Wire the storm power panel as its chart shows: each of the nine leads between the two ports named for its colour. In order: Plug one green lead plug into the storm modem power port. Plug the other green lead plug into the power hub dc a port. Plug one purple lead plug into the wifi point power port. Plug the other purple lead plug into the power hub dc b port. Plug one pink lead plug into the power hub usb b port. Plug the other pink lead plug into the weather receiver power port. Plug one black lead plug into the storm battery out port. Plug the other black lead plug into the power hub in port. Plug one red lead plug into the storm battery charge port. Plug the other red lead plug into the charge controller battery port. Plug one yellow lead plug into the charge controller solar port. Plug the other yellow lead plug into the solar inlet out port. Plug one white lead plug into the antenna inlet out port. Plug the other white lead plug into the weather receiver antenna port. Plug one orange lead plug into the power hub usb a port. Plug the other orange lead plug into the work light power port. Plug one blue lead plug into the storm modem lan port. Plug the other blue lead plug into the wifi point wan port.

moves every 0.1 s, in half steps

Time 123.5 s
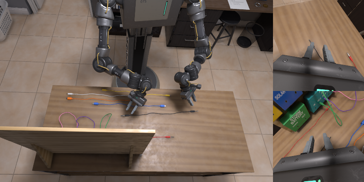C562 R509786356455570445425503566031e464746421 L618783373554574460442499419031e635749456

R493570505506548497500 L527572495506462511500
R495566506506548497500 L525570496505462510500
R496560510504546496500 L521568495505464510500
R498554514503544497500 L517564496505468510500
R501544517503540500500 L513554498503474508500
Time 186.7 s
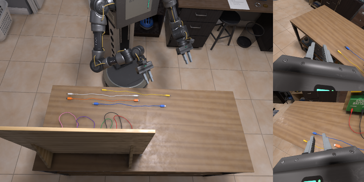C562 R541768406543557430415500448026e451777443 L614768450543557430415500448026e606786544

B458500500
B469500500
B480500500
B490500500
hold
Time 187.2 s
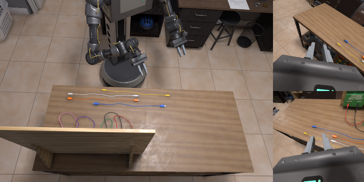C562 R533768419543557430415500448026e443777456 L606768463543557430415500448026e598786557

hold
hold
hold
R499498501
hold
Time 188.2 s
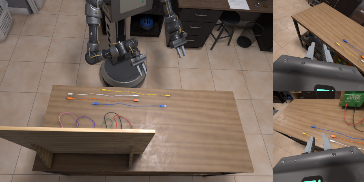C562 R530768418541557429413500450026e441777457 L604769460541557429413500450026e598786555

L497500497 B500500454
R496500499 L496500496 B500500444
B499500436
B499500430
R499498501 L499498501 B500500428
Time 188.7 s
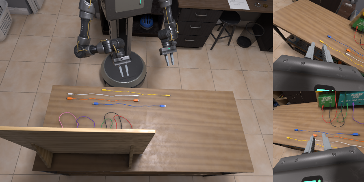C562 R496769413524557422405500470026e418777472 L577769438525557422405500470026e593785532

R497500500 B500500428
B500500432
B500500439
B500500446
R503498500 B499500459
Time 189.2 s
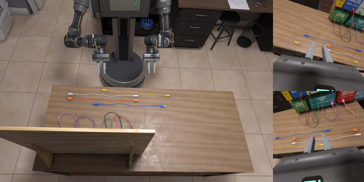C562 R458769417505557418400500495026e397777494 L543768421505557418400500494026e581785508

B500500471
L504500501 B500500486
R504500498 L506500500
hold
hold
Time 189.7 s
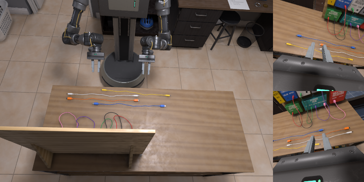C562 R450768419500557418400500500026e393777499 L535768419500557418400500500026e578786504

hold
hold
R500494500 L500494500e500494500
R500480500e500482500 L500482500e500482500
R501464501e501468499 L500464500e497468500
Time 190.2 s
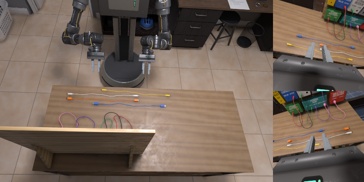C562 R450767419500557418400500500026e393775499 L535767419500557418400500500026e578784504

R501454501e506462500 L501452501e492462500
R500450500e507460498 L501448501e489460501
R499454501e503460500 L500454500e493460499
R500456500e500458500 L500458500e499458499
R500464500e496458502 L500464500e508456500
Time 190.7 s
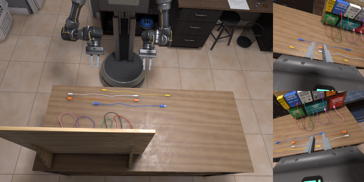C562 R451754419500557418400500500026e395764498 L535754419500557418400500500026e575773504

R500476500e489460503 L500476500e521458500
hold
hold
hold
hold
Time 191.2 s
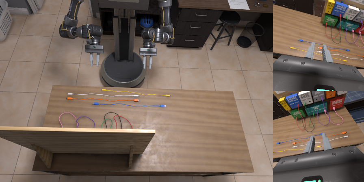C562 R451751419500557418400500500026e393759499 L536751419500557418400500500026e578768504

hold
R504510496501508499500 L510510498503492500500
R505528488503518500500 L522526493504482501500
R506548478506532500500 L540544483507468501500
R507566474508542497500 L557562476511458502500
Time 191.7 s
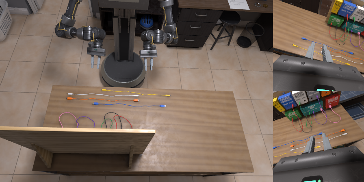C562 R451755418492558419401500510026e390751490 L539755418508559420400500490026e586763499

R512570475511546494500 L565568473513452504500
R513570480514548494503 L565568476513450506503
R515572484514548491500 L566566479513450506500
R515572484514548491500 L566568479512452508500
R516572485512548490500 L566568479512452508500
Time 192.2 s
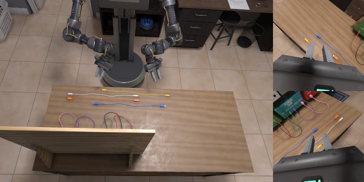C562 R454777411461569439417502556029e408749481 L558775410540569440418499443029e590757493

R518570489512548490500 L564570477512452508500
R517570494511548488500 L560570479510452509500
R517570496509548487500 L556568480508454510500
R517568499508548488503 L553570483506454511503
R517564502507548490500 L549570485506456511500
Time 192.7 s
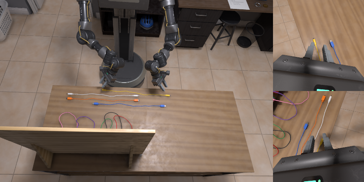C562 R459796409447578469451502587029e432751479 L575794405555578469451500413029e585754487

R516554504505540491500 L534562490505464510500
R513544506505532494500 L522550493503472508500
R509530505503522497500 L511534497502482504500
R504516504501514499500 L504520498500490503500
R503506503 L500508500499496501500
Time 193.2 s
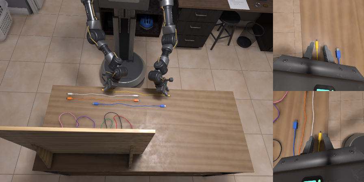C562 R462807410444582487477500597032e448747478 L581807403556582485473500404032e578752483

L500500500500498500500
R500500500499500499500
hold
hold
R497508500 L504508501
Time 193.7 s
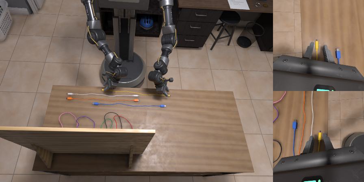C562 R462807410444582487478500598032e448747479 L581807403556582485474500403032e578752482

R494518500500498500500 L510518501
R492524500 L513526501
R490528499500498500500 L511528499
R493526499500498500500 L507524501
R497520500 L503520500
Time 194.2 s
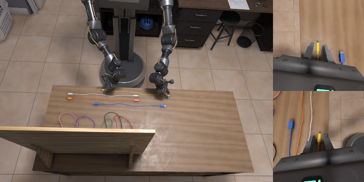C562 R460813410444582487477500597032e449748479 L584813403556582486474500403032e578752483

R501514501 L500516500
R501512501 L500512500
R500508500 L497508500
R499504499 L497504500
hold
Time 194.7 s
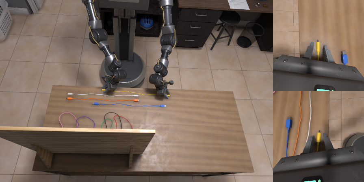C562 R460816410444582486476500597032e451747480 L584816403556582485474500403032e577752482

L500502500
R500502500500500500468 L500502500500502500468
hold
hold
hold
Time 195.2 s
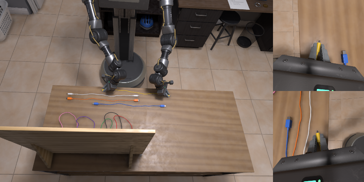C562 R460816410444582486476500597012e451747480 L584816403556582485474500404012e577752482

hold
hold
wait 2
R500494497500498500500 L500482500
R500484497 L499460499
R497468500499494501500 L496428499499504499500
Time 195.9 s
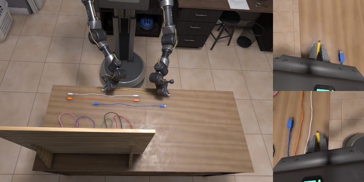C562 R460814410444582486475500597012e450748480 L583810403555582484473500404011e578752483

R496452502499488501500 L493402502497510494500
R494440500497480503500 L485388505495516493500
R493434499497470506500 L475388507495524493500
R490430499496462507500 L466402507494532492500
R487428499493456507500 L461416507494540489500e512508514
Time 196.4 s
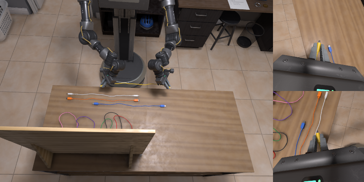C562 R459796409447579468450502587012e433751480 L577783404555577467452497412011e586753487

R487432502492454509500 L455430511492542490500e508510515
R486436503492454509500 L451442512491542492500
R487438505490454508500 L450452514491544492500
R487440505490454508500 L450460514493544493500
R488438508489452509500 L445462515493546493500
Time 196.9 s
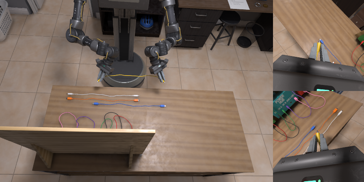C562 R456781411460572443420504560012e411751481 L565769407543570444423496436011e589756492

R488436510489452506500 L441464520490546493500
R487436515487452505500 L437464524490546493500
R485434516487454505500e438510538 L435464527490548493500
R487434520487458505500e454520545 L432460527488546495500
R490434523489462506500e471530549 L432460530490544496500
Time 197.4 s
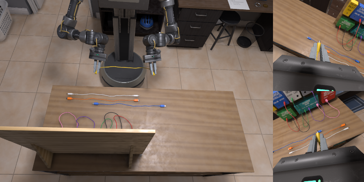C562 R452761416488562423402503517012e394753490 L546758414515561422402498479011e588762499

R493438523489468506500e488530546 L439460528493538496500
R492448520490476505500e500530541 L447464528493530496500
R494464516494486503500e504520525 L464472519493520496500
R496478510496492502500 L479484511497510497500
R499490501 L492494503499504499500
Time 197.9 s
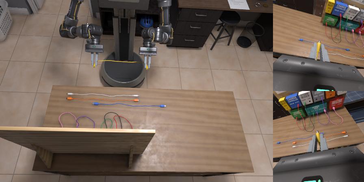C562 R450751420500557418400500500012e393760500 L535751420500557418400500500011e576769505

hold
R500500500
L501500501501500501500
hold
hold
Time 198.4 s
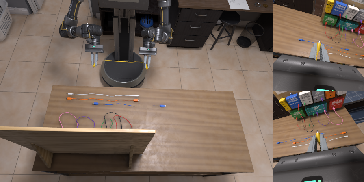C562 R450751420500557418400500500012e393759500 L535751420500557418400500500011e575769506

hold
L500500500
hold
B504500497
B514500490
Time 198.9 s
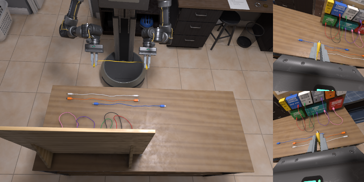C562 R449750420499557418400500501012e393759499 L534750419499557418400500501011e575769504

B527500481
B538499473
R497506489 L497506489 B548498466
B556498462
B560498460
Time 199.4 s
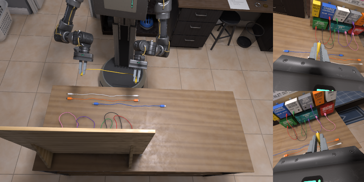C562 R430751401490557418401500513012e385760489 L515751390490557419401500513011e567769474

R499500501 B563498457
B562498458
B559498459
B554498462
B545498469
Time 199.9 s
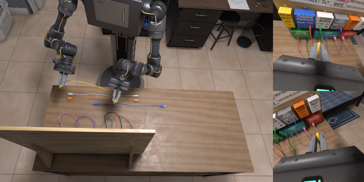C562 R403751380477557421404500528012e371760474 L484751356477558422404500528011e549769430

B535499477
B523499485
R506494505 L506496505 B510500494
B502500505
B500500518
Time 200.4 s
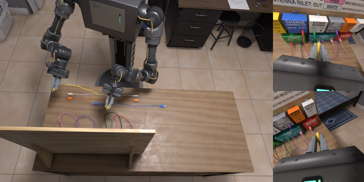C562 R397751375475557422405500530012e367760468 L478751349475557422405500530011e542769417

B500500533
R503502494 L503502497 B500500547
B499500558
B499500565
L504496504 B500500570
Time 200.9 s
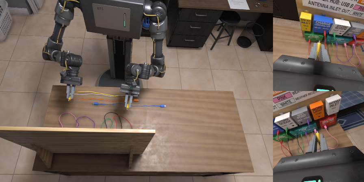C562 R421751361489557419401500513012e375759448 L506751350489557419401500513011e556769430

R502498504 B500500571
B500500568
B500500562
B500500553
B500500544
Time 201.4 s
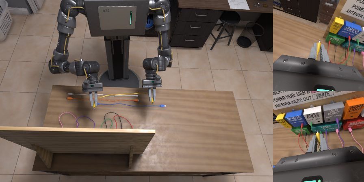C562 R460751350511557419401500487012e391759422 L545751362511557419401500487011e571769451

L499500501 B500500529
R497500500 L496500499 B500500514
R494500500 L494500497
hold
R497500500
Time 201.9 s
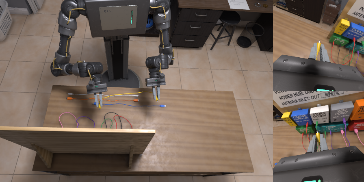C562 R465751350514557419401500483012e395760418 L549751364514557419401500483011e574769455

hold
hold
R500506500 L489508485
R497512500 L474520466501498501500
R493520499 L456536441506500500500
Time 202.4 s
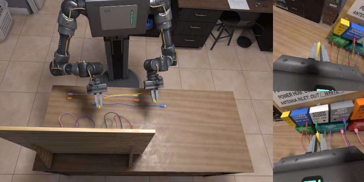C562 R465752350514557419401500483012e394759418 L546754359515558420402500482011e579765451

R492528500 L438550425510504501500
R492532500 L431556418517508502500
R492532500 L427554417521512503500
R492532503 L428550421523514505500
R493528502 L438544425523514505500
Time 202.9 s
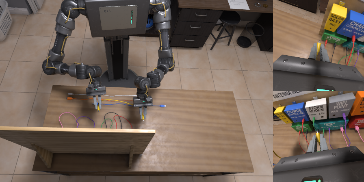C562 R462761350514557419401500483012e385754417 L528768337507571430400501490011e569755433

R496526502 L450536433521514503500
R497524500 L463526442517512502500
R497518500 L471518452514510502500
R497514503 L478512461511508502500
R497512503 L486506474507506501500
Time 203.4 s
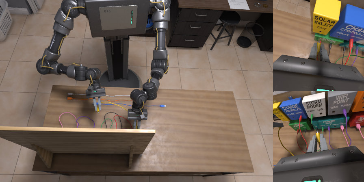C562 R461766350514557419401500483012e380748413 L520774323501581441400500499011e556745421

R497508500 L492502482506504500500
L495500487
R500502503
L500500497
hold
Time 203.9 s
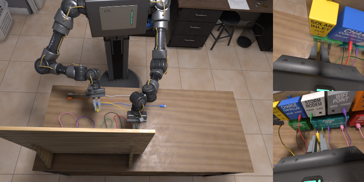C562 R461767350514557419401500483012e378746412 L519774321500582442400500500011e554742418

hold
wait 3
R503500500 L501500501
hold
L501500501
hold
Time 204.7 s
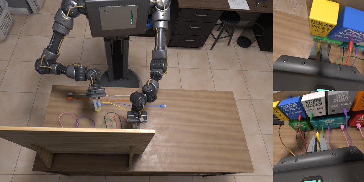C562 R461767350514557419401500483012e379746412 L519774321500582442400500500011e554742418

hold
hold
L504498496e504490493
L508498488
L511498483501500501500
L509498481
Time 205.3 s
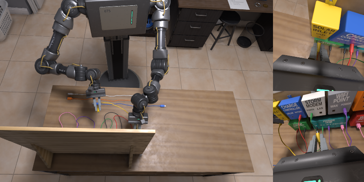C562 R461767350514557419401500483012e379746412 L521774319500582443400500500011e555740416

L505496483
L502498486
L501500484
L499498483
L502500477
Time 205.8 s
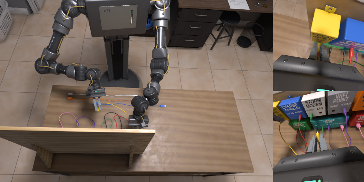C562 R461767350514557419401500483012e379746412 L521774315500582443400500500011e553735413

L502500474
L502500474
R501502496 L502500480
L503500479
hold
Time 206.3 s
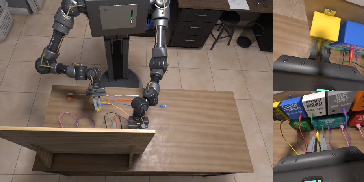C562 R462766351514557419401500483012e379746412 L521774313500583444400500500011e552732412

hold
L502500489
L501500499
L502500504
L502500507
